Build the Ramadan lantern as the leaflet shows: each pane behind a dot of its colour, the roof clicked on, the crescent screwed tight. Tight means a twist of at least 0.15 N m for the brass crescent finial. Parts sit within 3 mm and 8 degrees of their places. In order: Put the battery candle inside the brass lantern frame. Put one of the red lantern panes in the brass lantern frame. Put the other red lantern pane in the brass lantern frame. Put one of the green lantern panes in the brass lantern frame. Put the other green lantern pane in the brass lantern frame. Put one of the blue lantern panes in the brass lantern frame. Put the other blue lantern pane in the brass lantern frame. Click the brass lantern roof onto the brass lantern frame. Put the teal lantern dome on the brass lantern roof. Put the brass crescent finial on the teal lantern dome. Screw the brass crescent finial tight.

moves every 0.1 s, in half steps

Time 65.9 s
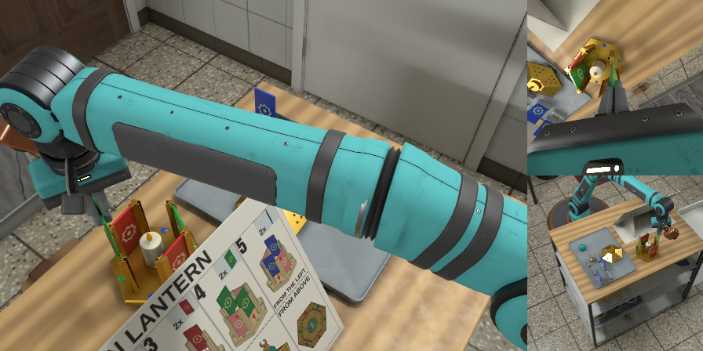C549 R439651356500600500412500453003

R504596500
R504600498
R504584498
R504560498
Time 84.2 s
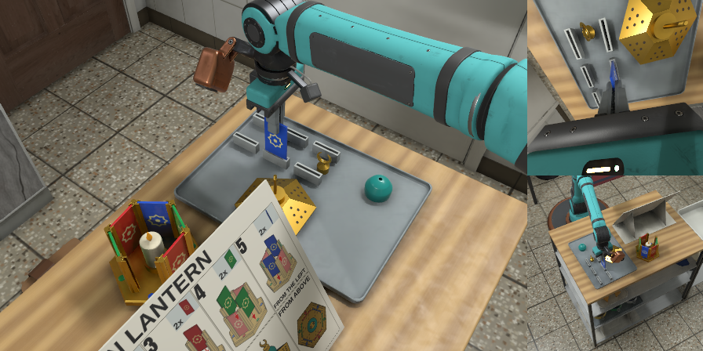C549 R502669421500600500443500418003

R483404472500492500500
R465404448500488500500
R449414425500484500500
R436428406500480500500
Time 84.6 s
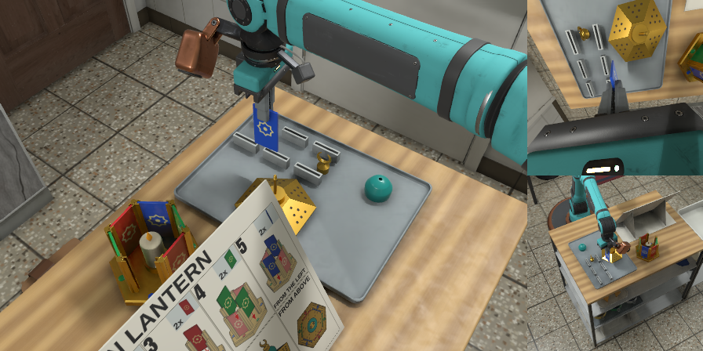C549 R496655413500600501449501414003

R429442395498476500500
R424452388498474502500
R422460386498472502500
R422464384500472502500
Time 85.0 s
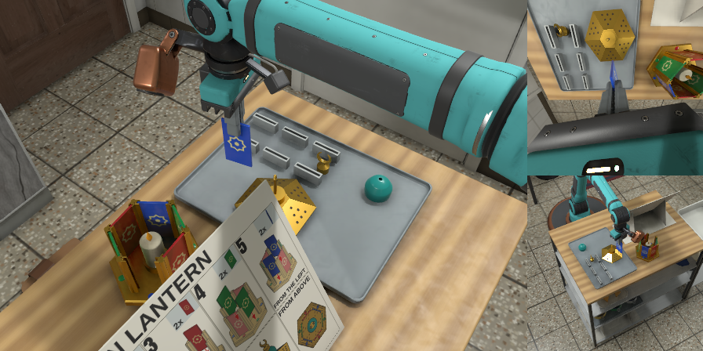C549 R484648396500600500462500408003

R422468384500470500500
R422470384500470500500
R420474384498470500500
R420476384498472502500
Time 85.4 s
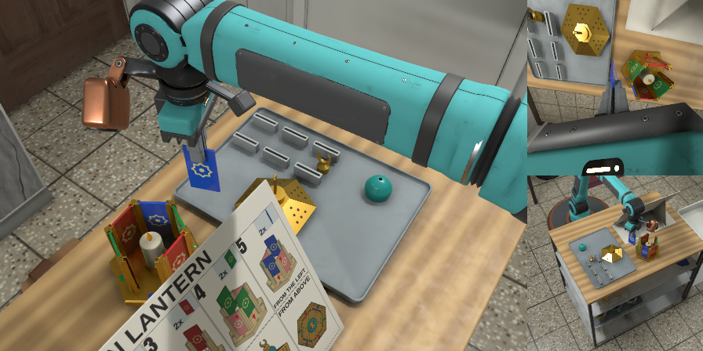C549 R471643378500600501478501403003

R421480382498474502500
R423482382500474502500
R424486386500478502500
R428492393498480500500
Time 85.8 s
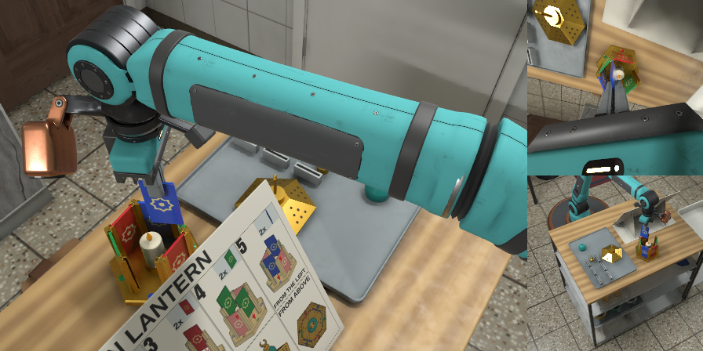C549 R458641359500600501491501400003

R440500412498486500500
R456506434498490500500
R474508457
R488508479500496502500
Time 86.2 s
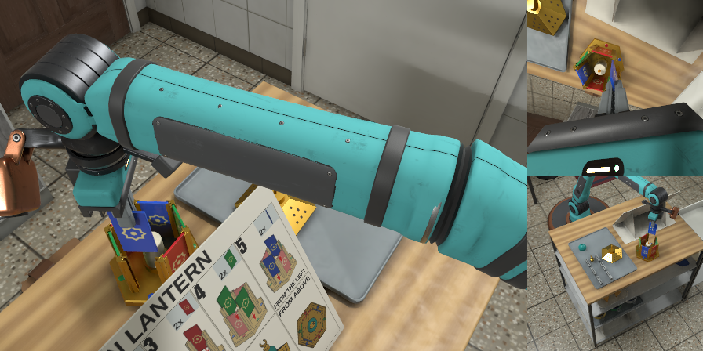C549 R451642349500600500497500400003

hold
R500502496
hold
hold
hold
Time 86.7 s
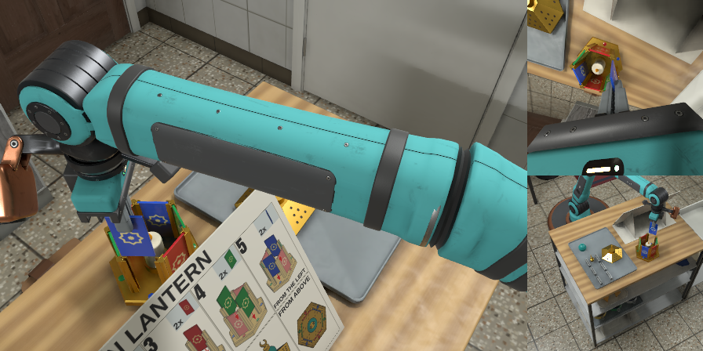C549 R450643348500600500498500400003

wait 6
R504496500
hold
hold
R504498500
R502502500
R502506500
R502508500
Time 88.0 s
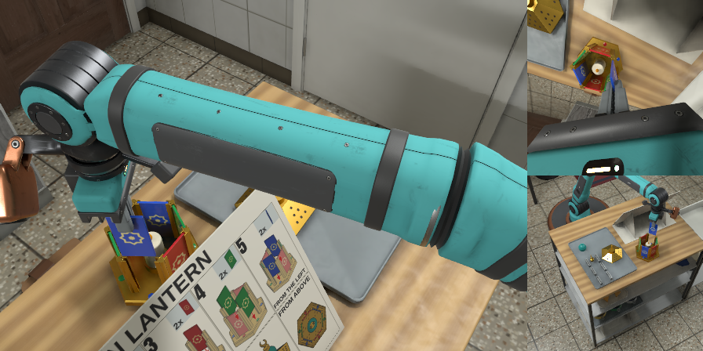C549 R450644349500600500498500400003

R502510500
R502510498
R502510498
R502510498
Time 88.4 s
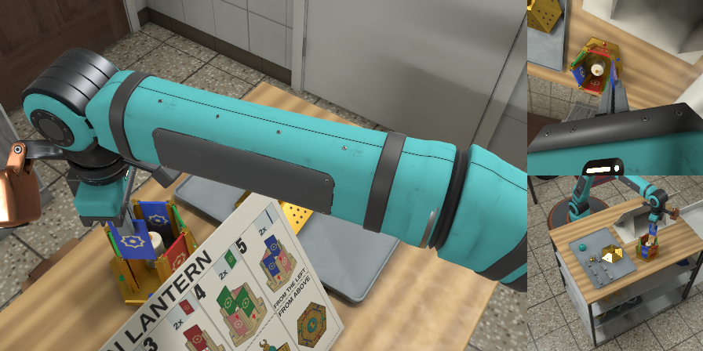C549 R450646348500600500498500400003

hold
R504504500
hold
hold
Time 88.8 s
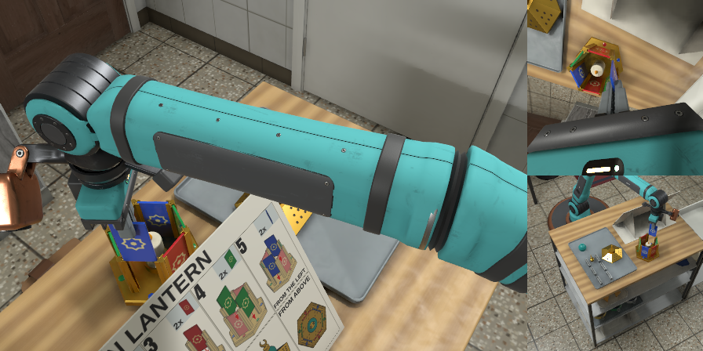C549 R450647349500600500498500400003

hold
R502510498
R502526498
R502554500
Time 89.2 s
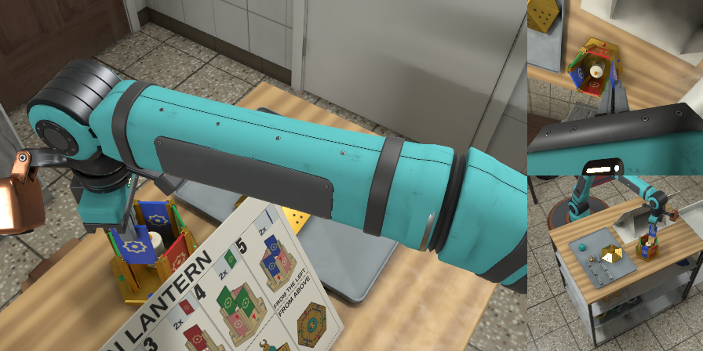C549 R450650348500600500498500400003

R502578500
R502596500
R502600498
R504582498
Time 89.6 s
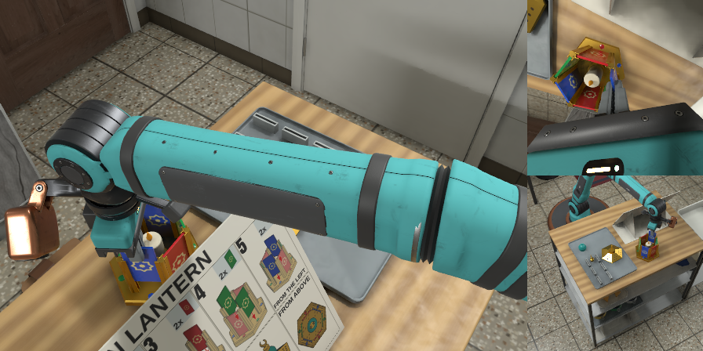C549 R450665348500600500497500400003

R504560498
R504532500
hold
hold
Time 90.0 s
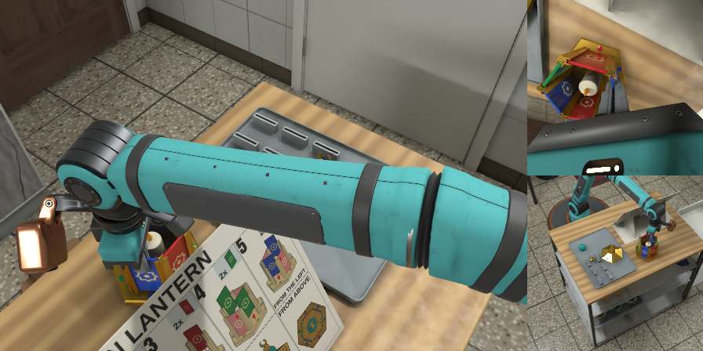C549 R450671349500600500497500400003

hold
hold
R502498498500500500519
hold
R502496498
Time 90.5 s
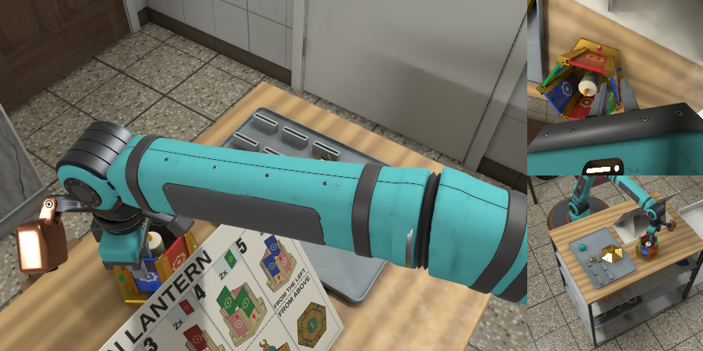C549 R450671348500600500497500400022

hold
hold
hold
R502484500
R504470502
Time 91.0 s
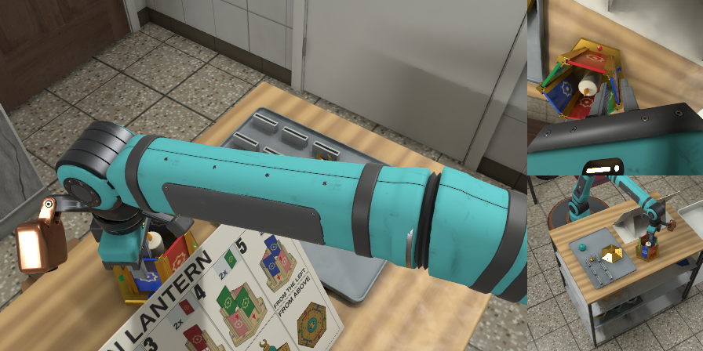C549 R450671348500600500497500400022

R505450507500502500500
R513440515500504500500
R526440541500508500500
R544450570500512500538
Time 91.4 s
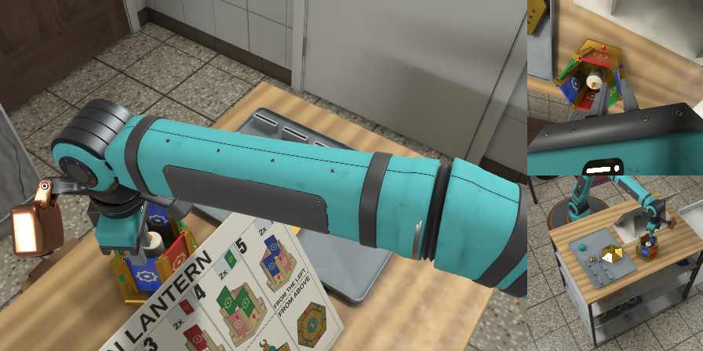C549 R452663351500600500496500400022

R557468598500516500500
R568482611500520500500
R580492614500524500500
R590496609500526500500
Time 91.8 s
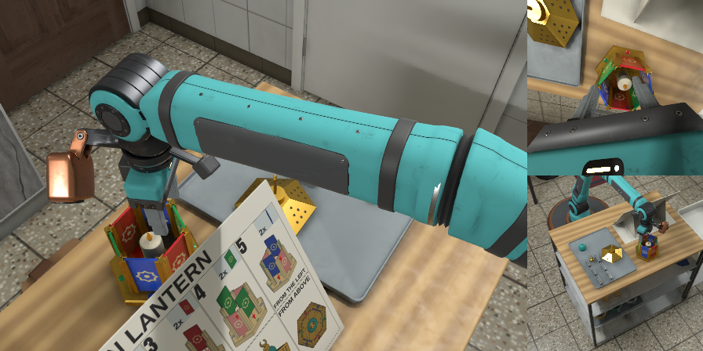C549 R461659367500600499486499401060

R601496600502526500500
R610498589502528500500
R621500576502526500500
R629500564500526498500
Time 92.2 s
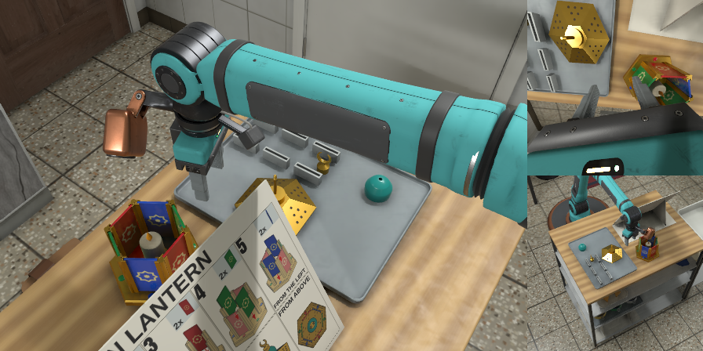C549 R478659382499600500471499404060

R630506554500522498500
R622512546500520498500
R597522533502514500500
R570526523502510500500
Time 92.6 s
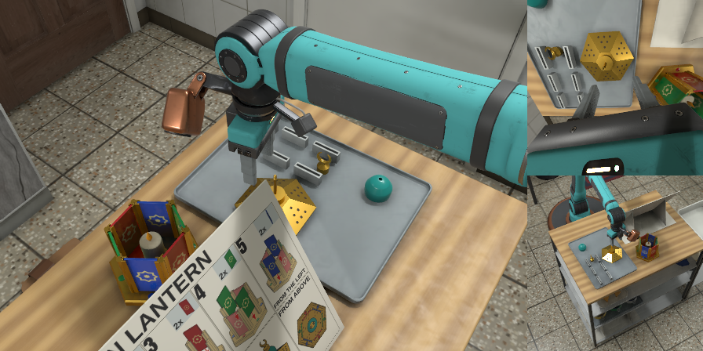C549 R497661390500600499460499408060

R541524512
R522516506
R510508501
R504502500500502500500
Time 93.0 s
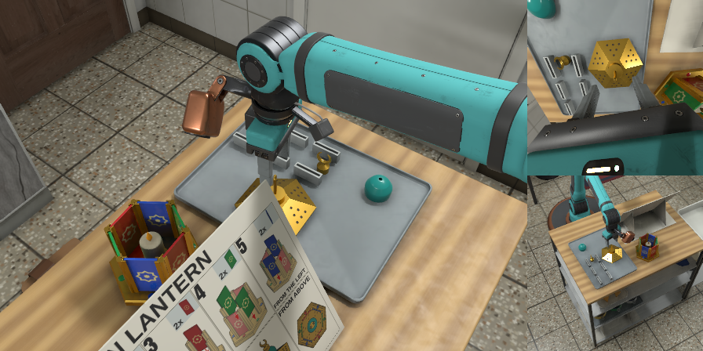C549 R502665392500600500458500409060

hold
hold
hold
R502508498
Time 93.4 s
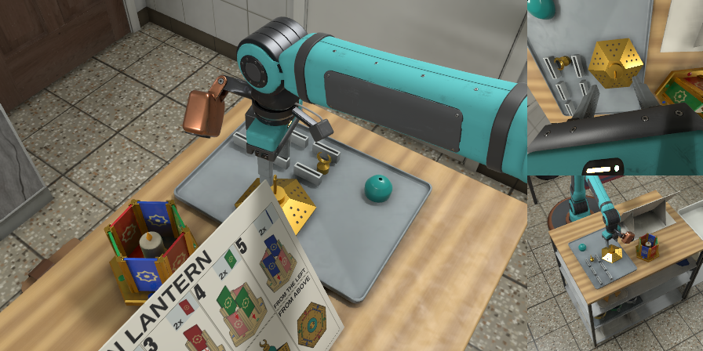C549 R502665392500600500457500410060

R502522498
R502544498
R502562500
R502576500
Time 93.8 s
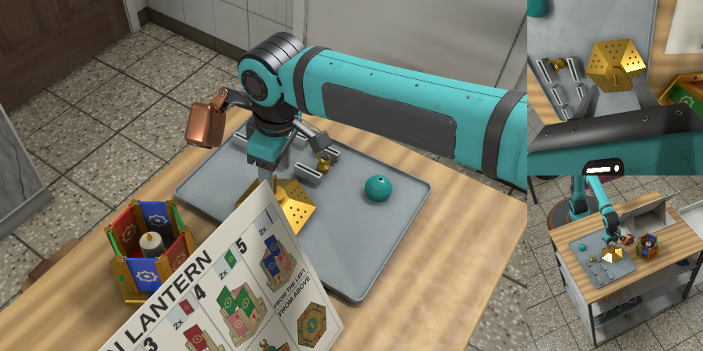C549 R502672392500600500457500410060

R502578500
R502566498
R502550498
hold
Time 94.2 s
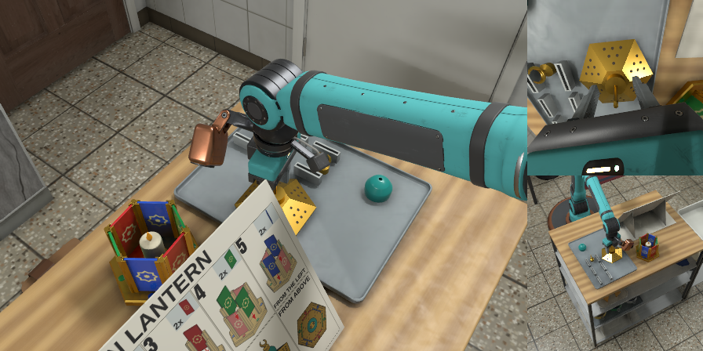C549 R502683392500600500457500410060

hold
hold
R502500500500500500460
R502500500500500500460
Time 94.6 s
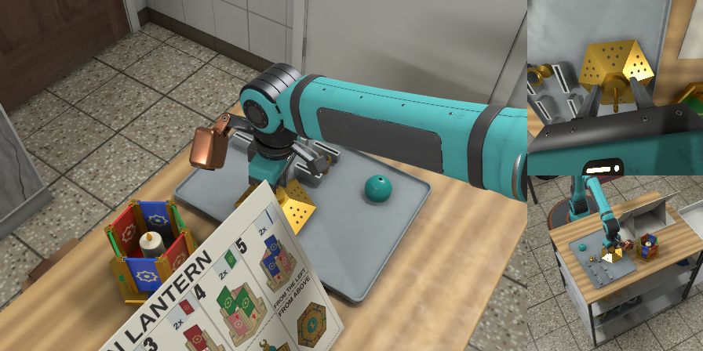C549 R502684392500600500457500410040

R502498500500500500460
R502498498500500500465
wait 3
R502486500
R502470500
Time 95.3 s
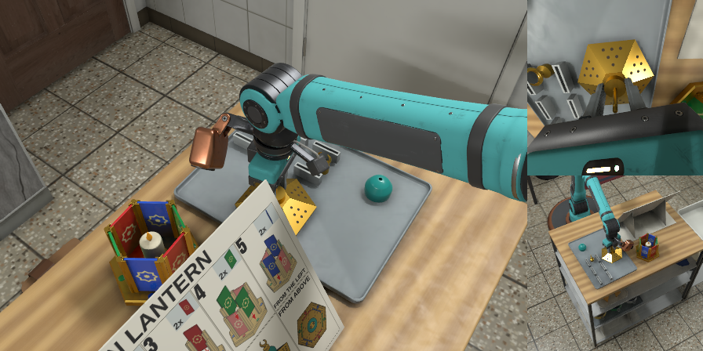C549 R502684392500600500457500410035

R496438498
R491410491
R474388481500498500500
R456382472
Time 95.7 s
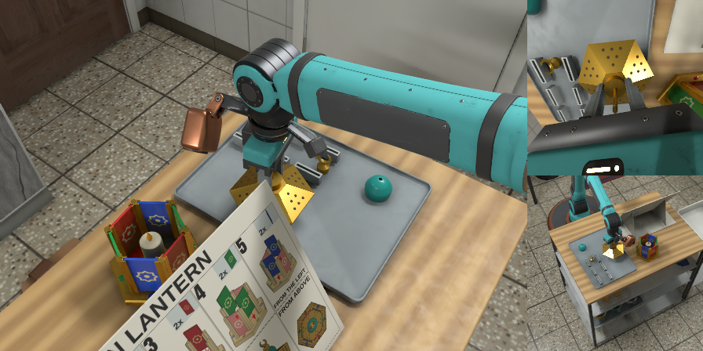C549 R499670390500600500458500409035

R437388460
R422398451500498500500
R407414443
R397426438500498500500
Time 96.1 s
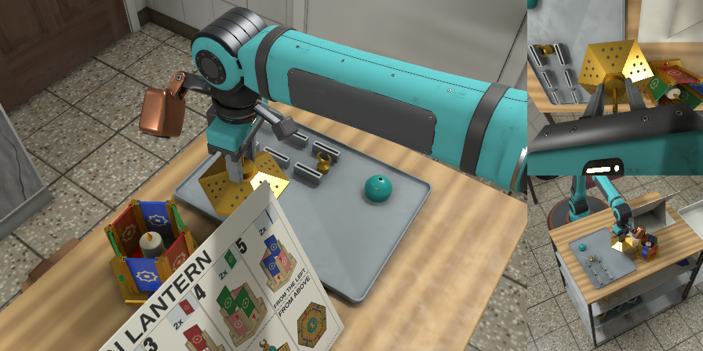C549 R486655383500600500459500409035

R392440434
R388450431500498502500
R386460429500498502500
R386470429
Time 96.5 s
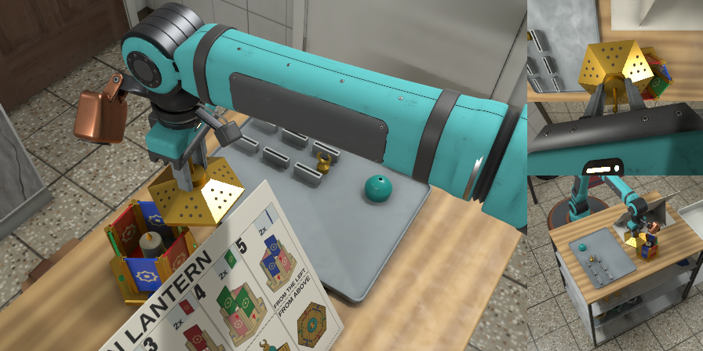C549 R468647372500600500460500409035

R392490432
R403508439500498500500
R428526455
R454534472
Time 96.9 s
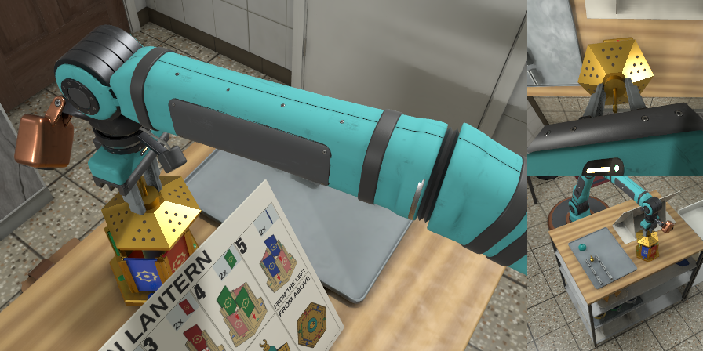C549 R453649363501600501460501408035

R479528486
R493518493
R498508496
hold
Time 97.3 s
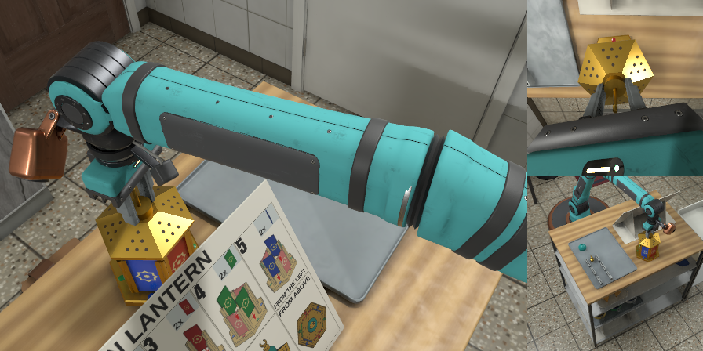C549 R451653362500600500461500408035

hold
hold
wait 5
R504504500500500502500
R502512500500502502500
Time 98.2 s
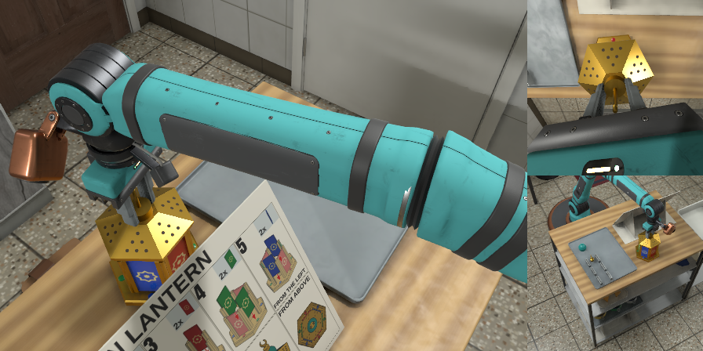C549 R451654362500600500461500408035

R502518500
R502520498
R502518498
R504514498
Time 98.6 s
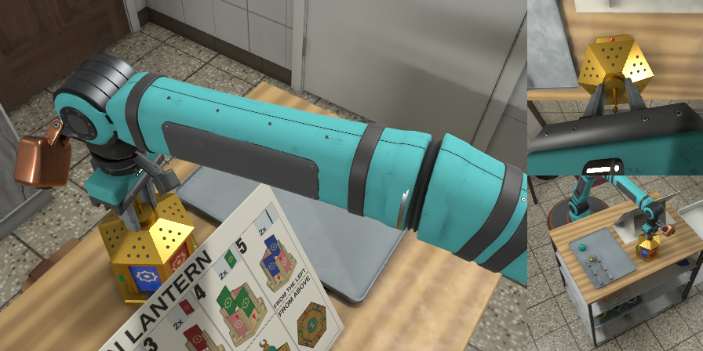C549 R451657362500600500460500408035

R504512500
R504512500
R502518500500500500500
R502522500
R502524500
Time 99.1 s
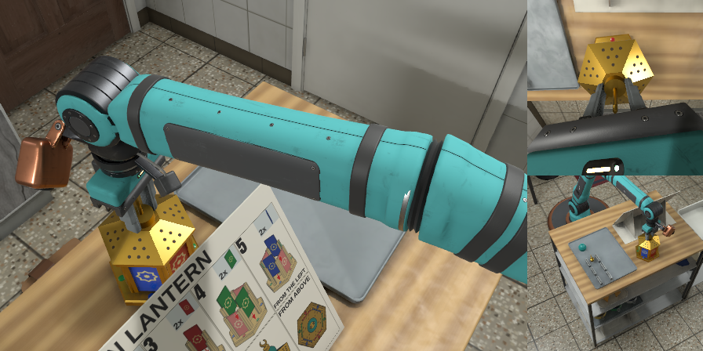C549 R451658362499600500460500408035

hold
hold
R504512498
R504502498
R504496498
R504492498
R504490498
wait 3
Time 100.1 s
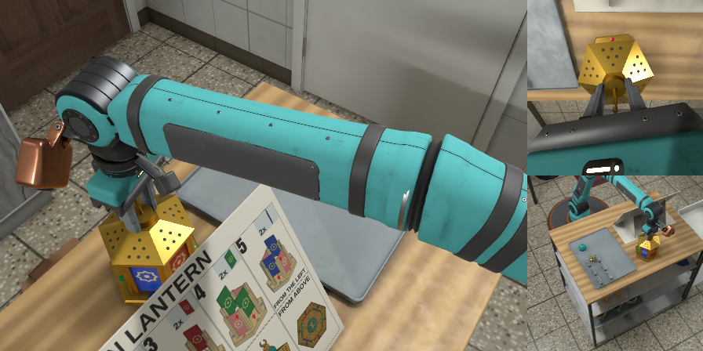C549 R451658362499600500460500408035

R504494498500500500519
R504496500
hold
hold
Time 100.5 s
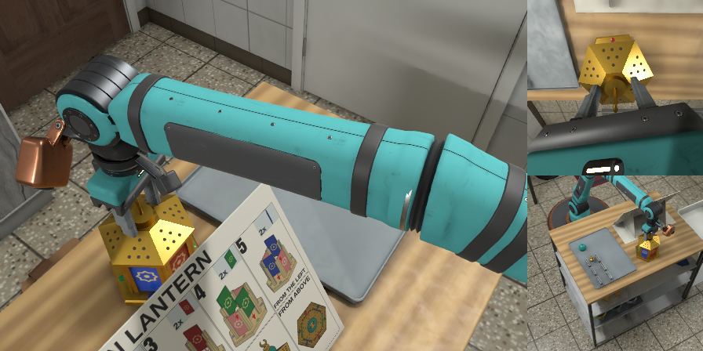C549 R451657362499600500460500408054

hold
R502498498
hold
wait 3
R504482500
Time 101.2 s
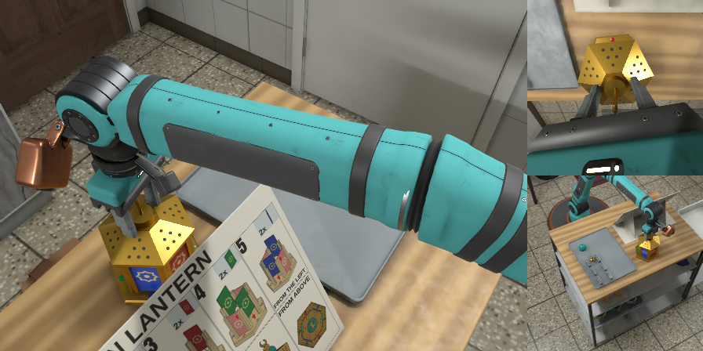C549 R451658362499600500460500408054

R504466500
R504438500
R504418500
R512420503
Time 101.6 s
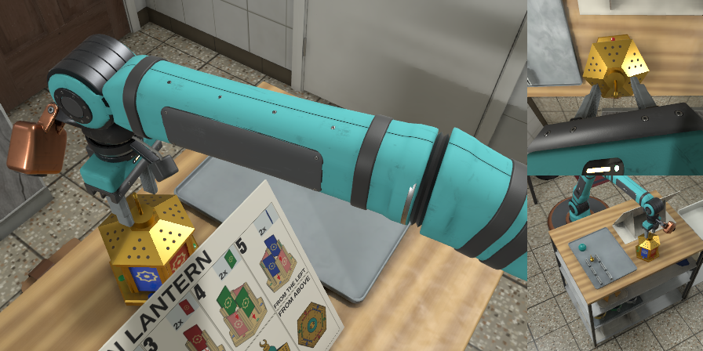C549 R451649362499600500460500408054

R527436509
R558466522
R589490532500500500520
R617510543
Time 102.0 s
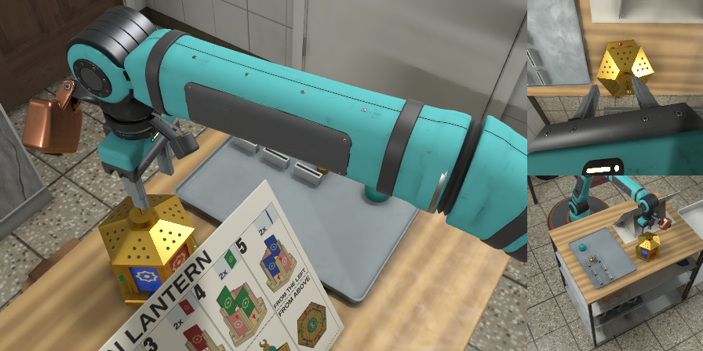C549 R460644366499600500460500408069

R630524548
R634532551500502500500
R636538553
R638540553
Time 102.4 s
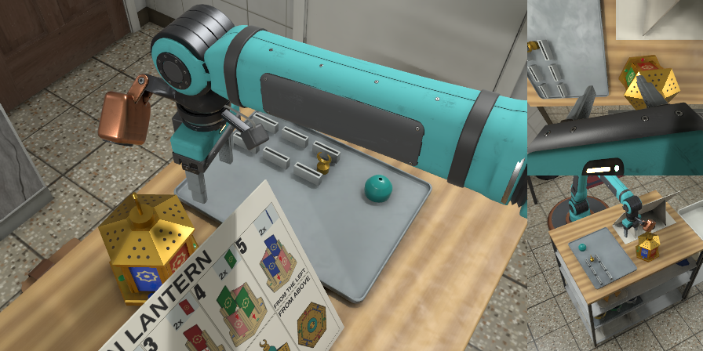C549 R481649374499600500459499409074

R638542553
R638544551
R636546551500502498500
R636546551
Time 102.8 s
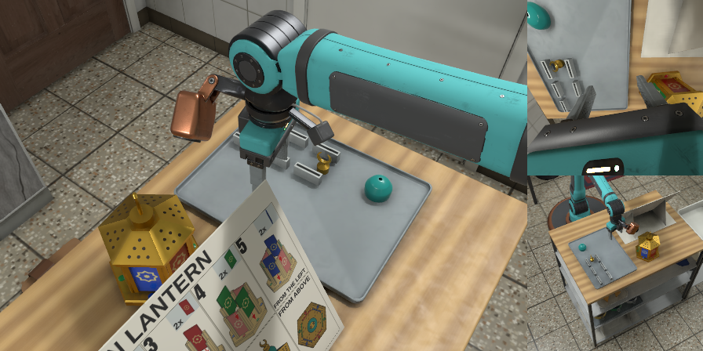C549 R502657382499600500459499409074

R636546553
R636548551
R634550551
R634550551
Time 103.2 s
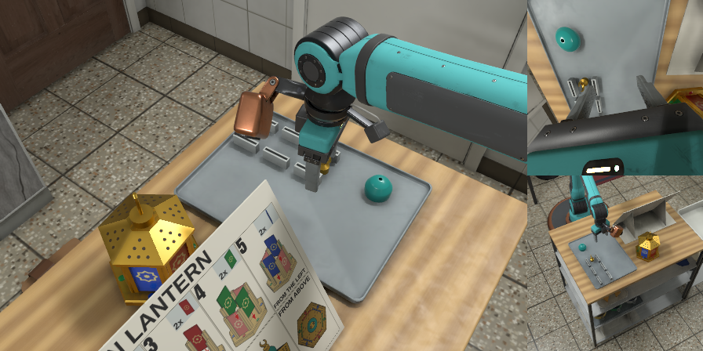C549 R523665391499600499458499409074

R632552550
R628556548
R620556545
R601552538
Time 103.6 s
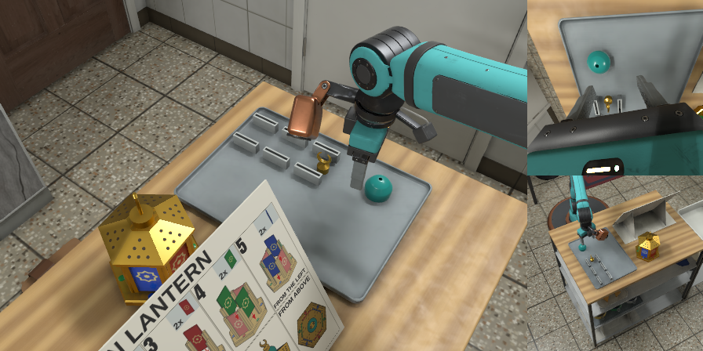C549 R543674398499600499458499409074

R576546529502502498500
R547534516
R525520508
R512510503
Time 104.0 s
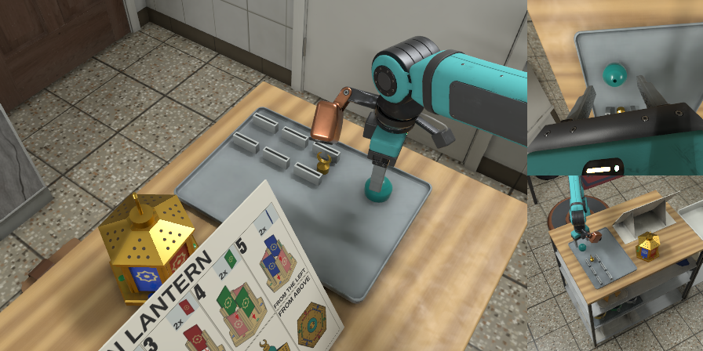C549 R551680401500600500457500410074

hold
hold
R500498498
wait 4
R498498498
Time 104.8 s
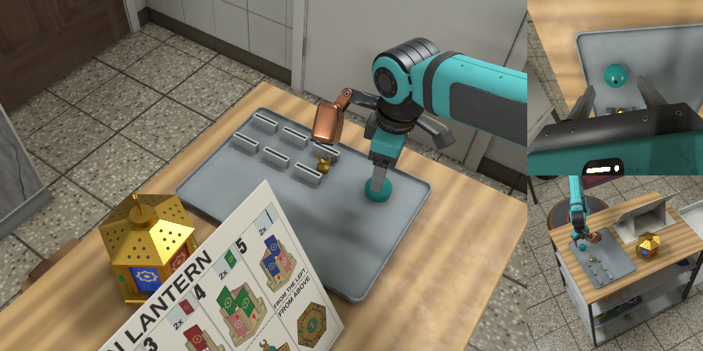C549 R551680401500600500457500410074

hold
hold
hold
R500508498
R498522498
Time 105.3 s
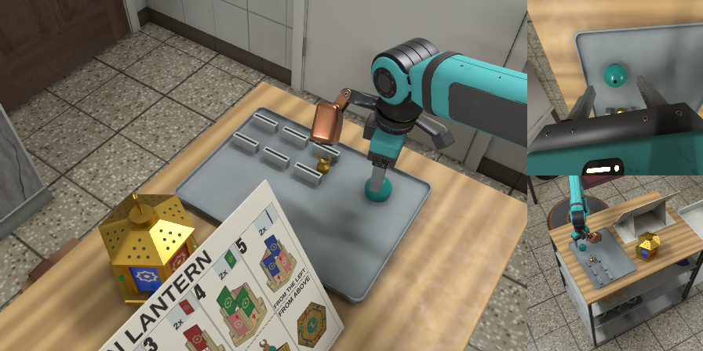C549 R551680401500600500457500410074

R498544498
R498560498
R500560498
R500548498
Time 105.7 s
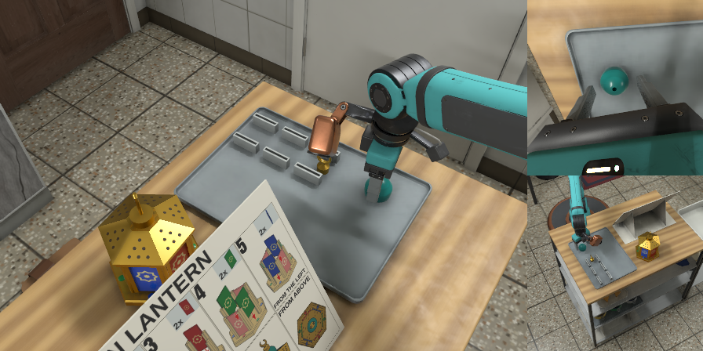C549 R550688401500600500457500410074

R500528498
hold
hold
R500498498500500500460
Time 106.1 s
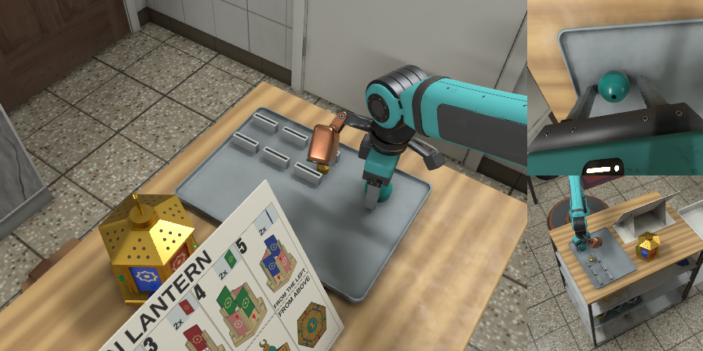C549 R550692401500600500457500410074

R500498498500500500460
R500498500500500500460
R502498500500500500460
R502498500500500500490
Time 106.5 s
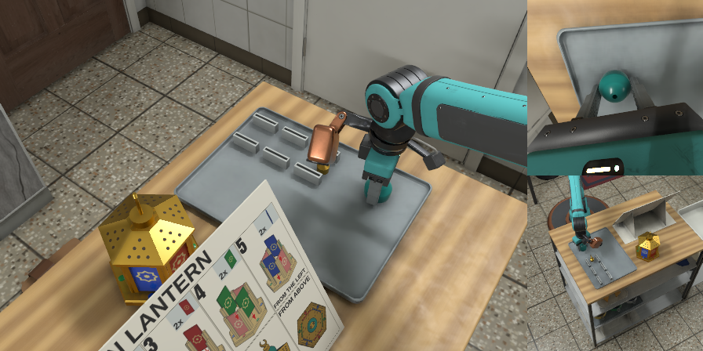C549 R550692401500600500457500410051

R502498498500500500490
R500498498500500500490
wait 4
R500484498
R498468498
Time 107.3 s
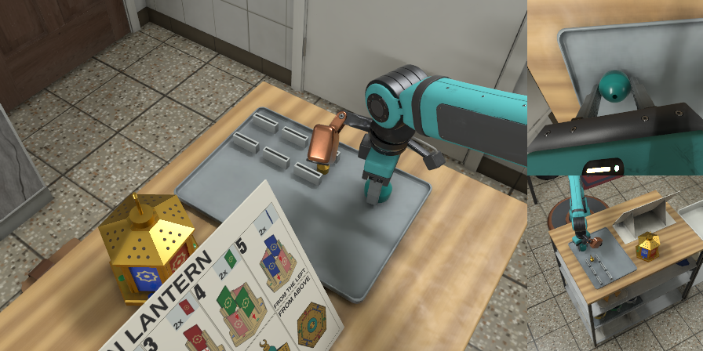C549 R550692401500600500457500410051

R483438492
R465416483
R436404472
R415404464
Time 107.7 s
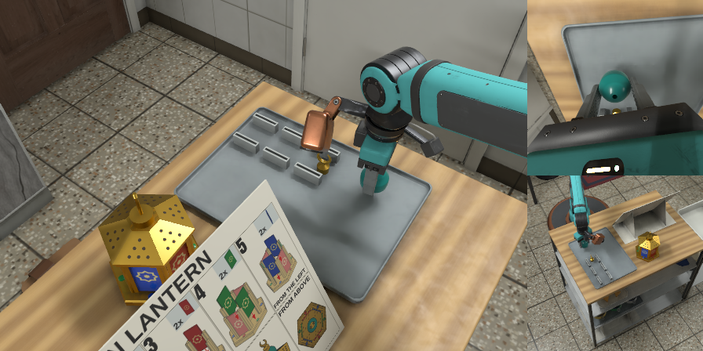C549 R546681399500600500457500410051

R395410458
R386418453
R380424451
R378428448
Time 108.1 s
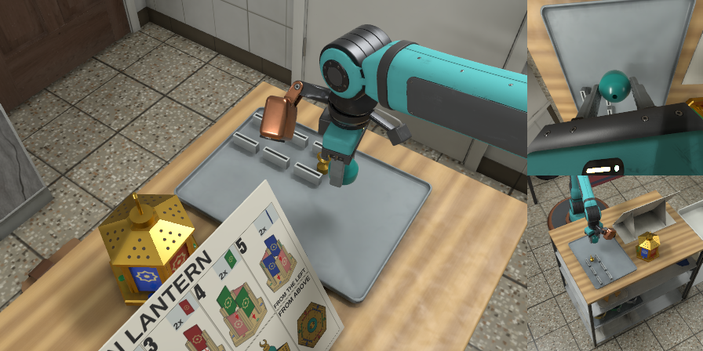C549 R528668393501600500457501410051

R376432448
R374434448
R374438448
R372440448
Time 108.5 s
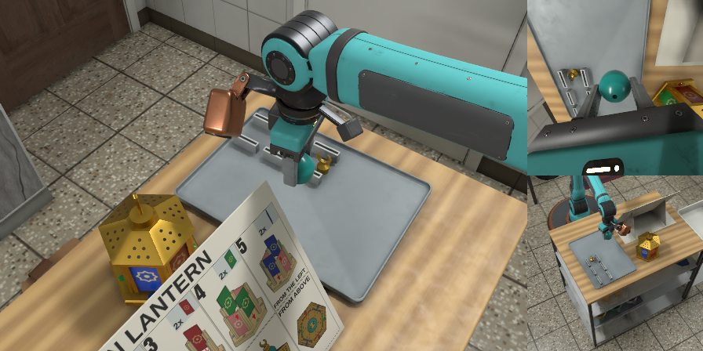C549 R508657385501600500457501410051

R372442446
R372442446
R372444448
R372444448
